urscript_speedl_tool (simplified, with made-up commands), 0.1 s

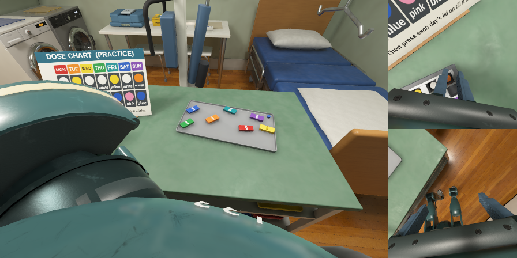R 372 153 38, 0 100 0, 71 0 -71, 110. L -397 448 417, 30 90 30, 70 1 -71, 20. Base. Head 45 47. Camera 499, 0 73 68, 100 0 0

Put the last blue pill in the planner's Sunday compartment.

right: speedl(in_tool([0.000, 0.000, 0.000, 0.00, 0.00, 0.00]), a=5)
right: rq_move(0)
left: speedl(in_tool([0.142, 0.108, 0.050, -0.02, 0.03, -0.02]), a=5)
left: rq_move(218)
set_base([0.000, 0.000, 0.00])
set_head([0.00, 0.00])
